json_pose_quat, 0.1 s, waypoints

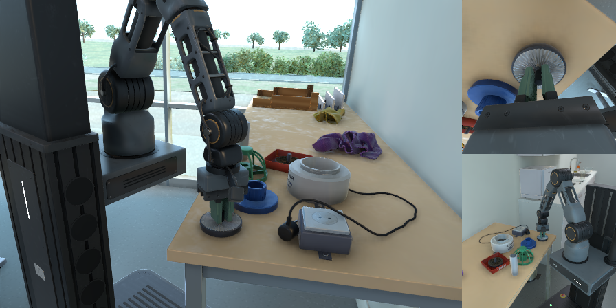R 7 -370 31, 0 0 -100, -88 47 0, 13. Base. Camera -480 -734 382, 77 55 -33, 59 -81 4
{"arm": {"position": [0.007, -0.370, 0.031], "rotation": [0.003, 0.514, -0.858, 0.000], "gripper": 0.013}, "base": [0.000, 0.000, 0.000]}

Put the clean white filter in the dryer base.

{"arm": {"position": [0.013, -0.378, 0.061], "rotation": [0.002, 0.518, -0.856, 0.001], "gripper": 0.010}, "base": [0.001, 0.000, -0.001]}
